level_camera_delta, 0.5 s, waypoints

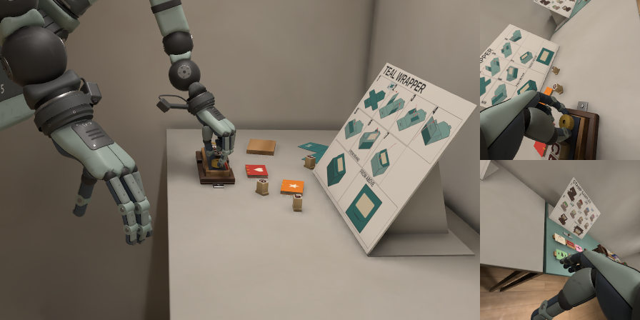R -137 286 630, 0 100 0, 86 0 -52, 81, tips 13 -10 103, 18 89 104, 3 90 105, -11 90 102. L -33 413 1246, 0 100 0, -88 0 48, 7, tips 5 -25 105, 21 -52 105, 5 -37 59, -8 -35 53. Base. Camera 461, 1 31 95, 100 -4 0

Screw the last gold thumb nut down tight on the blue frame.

R501500500 L501500501500500500502t495503500i503497500m500500499r500500500 B500500500
